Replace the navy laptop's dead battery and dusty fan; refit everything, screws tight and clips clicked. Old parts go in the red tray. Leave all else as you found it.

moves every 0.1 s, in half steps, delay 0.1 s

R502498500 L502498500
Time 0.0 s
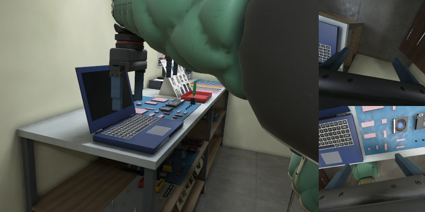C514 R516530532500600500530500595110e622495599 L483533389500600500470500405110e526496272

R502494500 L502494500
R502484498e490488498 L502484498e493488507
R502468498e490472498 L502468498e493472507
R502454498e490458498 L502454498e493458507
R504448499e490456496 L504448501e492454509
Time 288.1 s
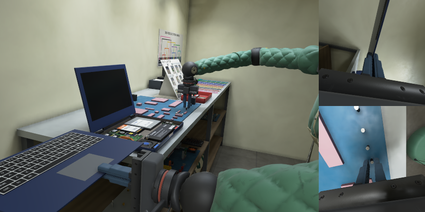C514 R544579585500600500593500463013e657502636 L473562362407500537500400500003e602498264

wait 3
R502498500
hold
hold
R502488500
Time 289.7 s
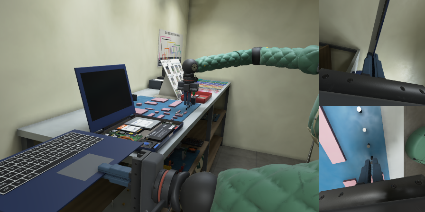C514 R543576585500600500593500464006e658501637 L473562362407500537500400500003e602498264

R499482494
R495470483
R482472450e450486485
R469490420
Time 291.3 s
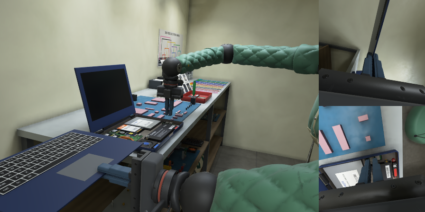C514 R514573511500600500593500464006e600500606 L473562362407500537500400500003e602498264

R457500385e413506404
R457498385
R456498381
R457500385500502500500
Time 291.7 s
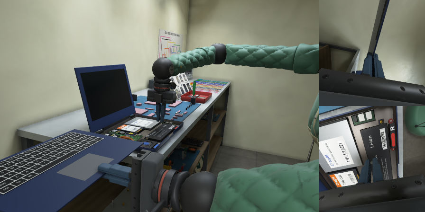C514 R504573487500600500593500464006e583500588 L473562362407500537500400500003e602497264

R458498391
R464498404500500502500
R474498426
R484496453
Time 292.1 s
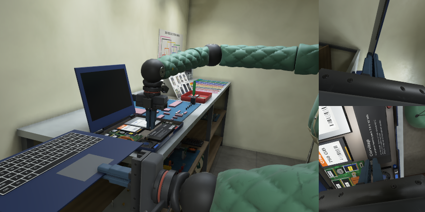C514 R495574465501600500593500463006e571502568 L473562362407500537500400500003e602498264

R492496476
hold
hold
hold
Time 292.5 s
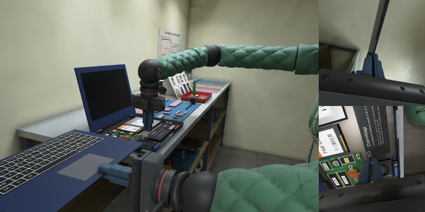C514 R493574460500600500593500463006e568503562 L473562362407500537500400500003e602497264

hold
R501510496
R499522494
R501524494
R500516498
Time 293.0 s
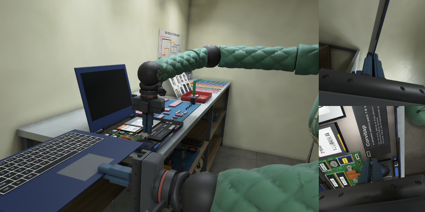C514 R493576459500600500593500463006e567504561 L473562362407500537500400500003e602498264

R502512500
R504510501
R504506501
hold
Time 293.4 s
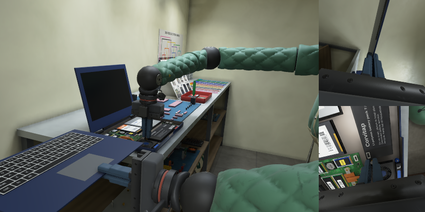C514 R493580459500600500593500463006e567506560 L473562362407500537500400500003e602497264

hold
R502500502
R502498502
R502498500
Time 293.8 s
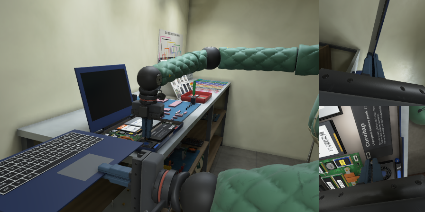C514 R493580459500600500593500463006e567506560 L473562362407500537500400500003e602498264

hold
R504498499
hold
R506498501
hold
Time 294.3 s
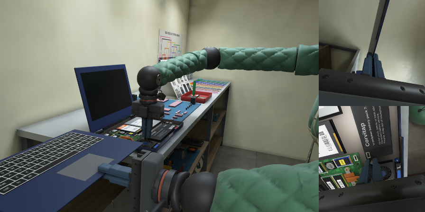C514 R493580459500600500593500463006e567506560 L473562362407500537500400500003e602498264

hold
R503498505
R501496504
hold
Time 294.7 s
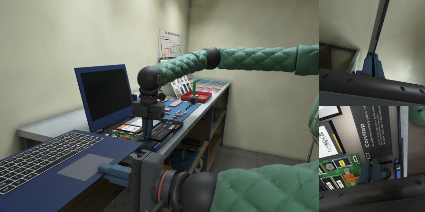C514 R493580459500600500593500463006e567506561 L473562362407500537500400500003e602498264

R500496502
R498496502
R498496500
R500498500
hold
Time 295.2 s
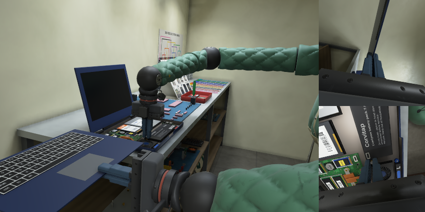C514 R493580459501600500593499463006e567506560 L473562362407500537500400500003e602498264

R502500502
R502500502
hold
hold
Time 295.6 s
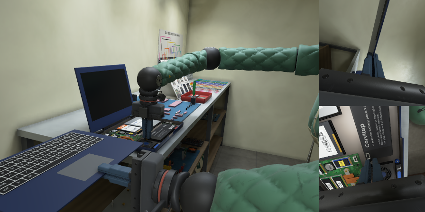C514 R493580459500600500593500463006e567506560 L473562362407500537500400500003e602498264

hold
R502498500
R502500500
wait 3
R502500500500500500510
R502498500500500500509
hold
hold
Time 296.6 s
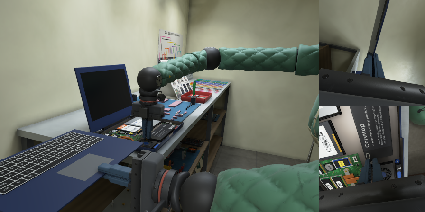C514 R493581459500600500593500463012e567506560 L473562362407500537500400500003e602498264

hold
hold
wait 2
R502478502
R503460507
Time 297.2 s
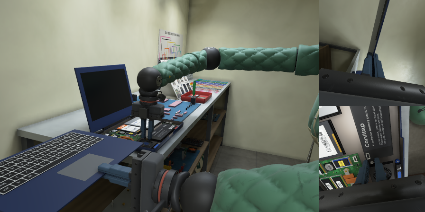C514 R493581459500600500593500463015e567506560 L473562362407500537500400500003e602498264

R513454529
R526462559
R538476594
R547488614e548490587
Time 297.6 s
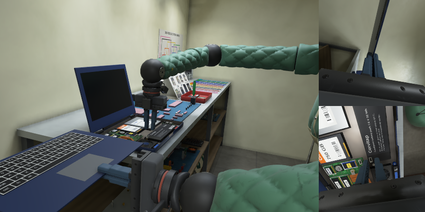C514 R496573467500600500593500463015e570502566 L473562362407500537500400500003e602497264

R551498625
R550496620
R550498622
R550498620
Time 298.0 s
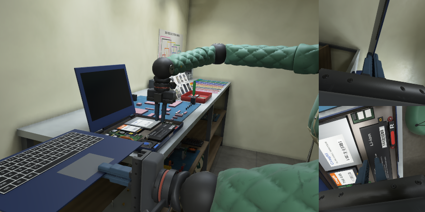C514 R506572491500600500593500463015e583500587 L473562362407500537500400500003e602498264

R550498622
R550498622e578498577
R551498625e581498573
R552496621e582498567 Le484504507
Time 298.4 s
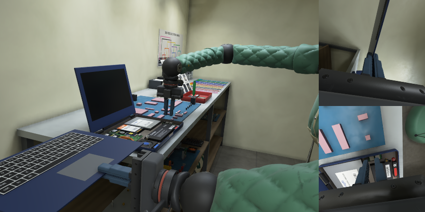C514 R516573517500600500593500463015e600500606 L473562362407500537500400500003e602498264

R552496623e588500566
R550498622e587502558 Le490514500
R549498624e588504554
R550498620e591504550
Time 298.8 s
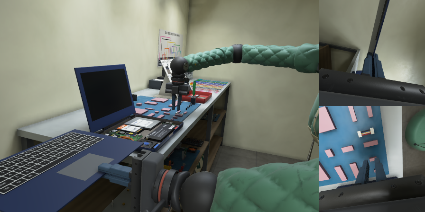C514 R526573542500600500593500463015e620499621 L473562362407500537500400500003e601497265

R550496620e588500544
R550498620e588504540
R550498620e586504533 Le487504506
R550498620e582502529
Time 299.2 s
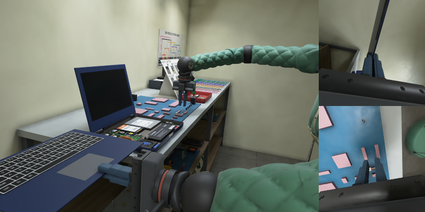C514 R536572567500600500593500463015e641499631 L473562362407500537500400500003e602498264

R547498614e577500524
R541496601
R531498577
R521498552
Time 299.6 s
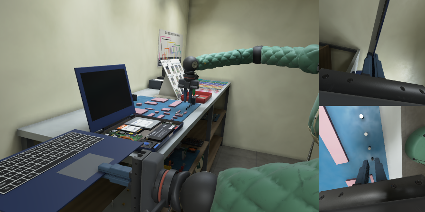C514 R545572589500600500593500463015e659499637 L473562362407500537500400500003e601497264

R512498526
hold
hold
hold
R502514498
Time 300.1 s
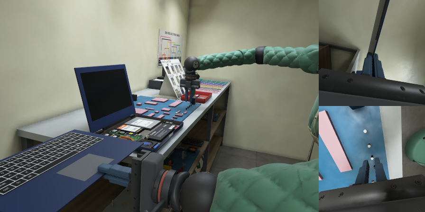C514 R547573594500600500593500463015e664499638 L473562362407500537500400500003e601497265

R502528498
R502534498
R502526500
R504514501
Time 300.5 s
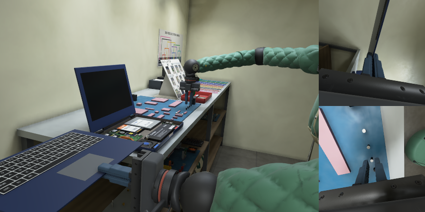C514 R547577594500600500593500463015e664501638 L473562362407500537500400500003e601497265

R504504501
hold
R502498500500500500485
hold
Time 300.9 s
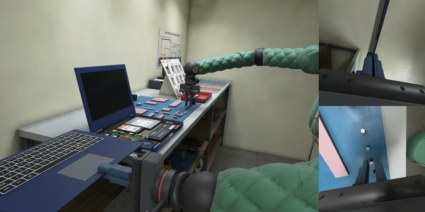C514 R547579594500600500593500463015e664502638 L473562362407500537500400500003e601497265

hold
hold
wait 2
R502490502
R502480502
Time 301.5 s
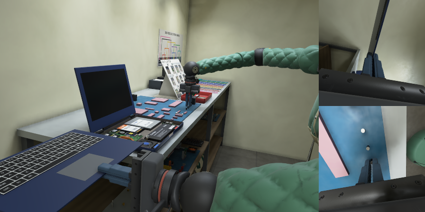C514 R547580593500600500593500463006e663502638 L473562362407500537500400500003e601497265

R502476502
R504480501
hold
R502494500
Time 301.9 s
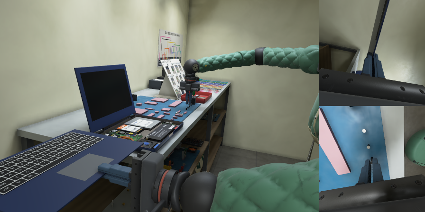C514 R547576594500600500593500463006e664501638 L473562362407500537500400500003e601497265

hold
hold
R499484496
R493470484
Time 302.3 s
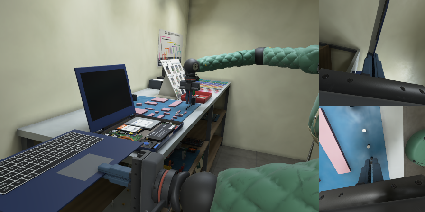C514 R547575594500600500593500463006e664501638 L473562362407500537500400500003e601497265

R478474453e451488489 Le489508504
R461490422e422490480
R447500399
R442500392
